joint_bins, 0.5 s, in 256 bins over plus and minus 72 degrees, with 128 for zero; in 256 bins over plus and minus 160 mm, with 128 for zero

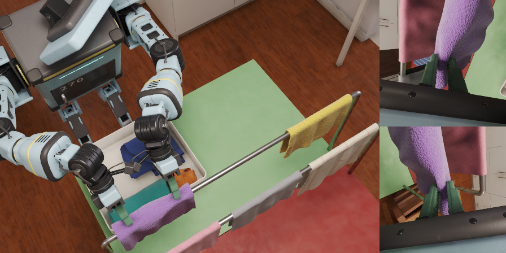R joints 135 16 -96 57 86 -70 -47, 727 -120 1219, 63 8 -77, 77 -2 63, 15. L joints 132 2 -91 44 82 -70 -49, 734 30 1215, 64 -10 -76, -77 2 -64, 18. Torso joints 443. Base. Camera 1148 -119 2372, -43 23 -87, 53 85 -4

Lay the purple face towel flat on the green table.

129 129 129 130 128 126 129 24 129 130 128 132 128 127 130 26 128 128 128 128
